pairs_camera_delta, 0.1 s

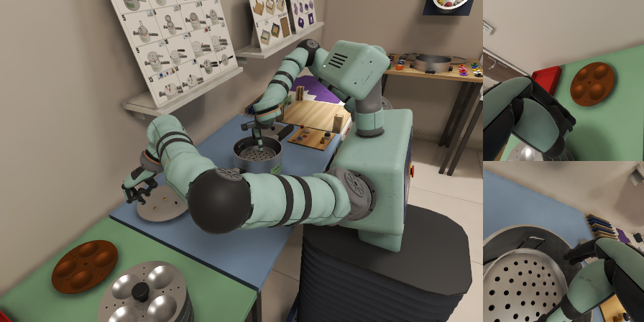R 62 -68 1045, 6 82 56, -17 -55 82, 81, tips 13 -14 101, 18 88 104, 4 90 105. L -251 103 708, 5 83 56, 94 -23 25, 0, tips 18 -37 68, 15 -40 104, 5 -37 63. Base. Camera 685, -5 -83 -56

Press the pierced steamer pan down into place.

R: position x=+1 y=+4 z=+3 rotation rx=-0.3 ry=-0.1 rz=+0.1 thumb thumb_x=+0 thumb_y=+2 thumb_z=+1 index index_x=+0 index_y=+3 index_z=-1 middle middle_x=+0 middle_y=+2 middle_z=+0 | L: position x=+0 y=+0 z=+0 thumb thumb_x=+0 thumb_y=+0 thumb_z=+0 index index_x=+0 index_y=-1 index_z=+0 middle middle_x=+0 middle_y=+0 middle_z=+0 | base forward=+0 left=+0 turn_left=+0.0
